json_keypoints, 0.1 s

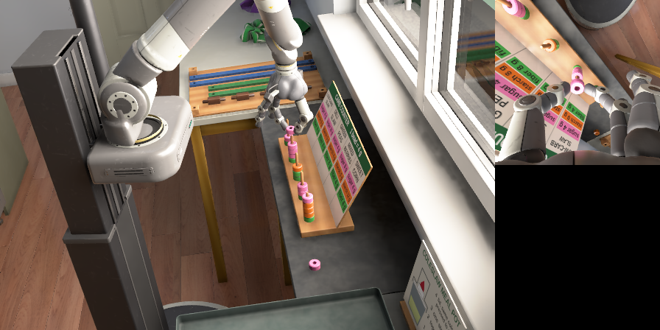R 401 316 146, 0 0 -100, -82 57 0, 23, tips 0 -25 175, 30 96 176, 0 22 177, -30 94 176. Camera 531 -1227 1083, -14 81 -56, 99 10 -11
{"arm": {"points": [401.0, 316.0, 266.2, 418.7, 303.5, 146.2, 383.0, 328.1, 146.1], "thumb": [0.0, -24.6, 175.4], "index": [30.3, 95.5, 175.8], "middle": [0.0, 22.0, 177.2], "ring": [-30.3, 94.0, 176.0]}}

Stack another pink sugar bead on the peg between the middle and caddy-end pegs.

{"arm": {"points": [401.2, 317.2, 255.0, 412.9, 308.8, 135.0, 389.2, 325.1, 135.0], "thumb": [0.0, -20.7, 173.8], "index": [30.3, 95.1, 176.0], "middle": [0.0, 15.1, 175.0], "ring": [-30.3, 94.1, 175.9]}}
